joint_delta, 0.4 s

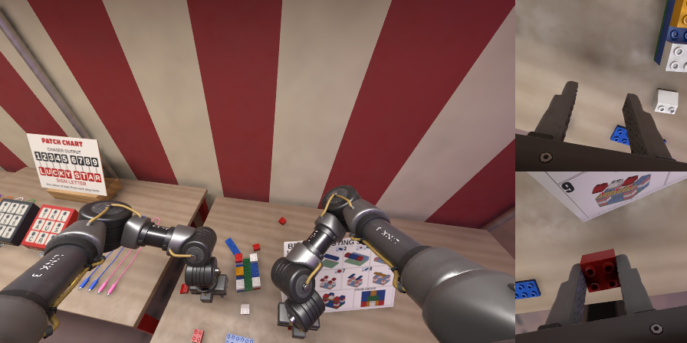R joints 66 7 -126 127 -72 -42 43, 231 -132 98, 0 0 -100, -20 -98 0, 30. L joints 68 17 -113 113 -70 -31 -3, 337 126 96, 0 -1 -100, -13 -99 0, 46. Torso joints 900. Base. Head -6 40. Camera 135 -8 825, 76 -8 -65, -10 -99 0

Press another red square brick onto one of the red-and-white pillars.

R572408543387544636359470 L454549442615491393519500 B500500500
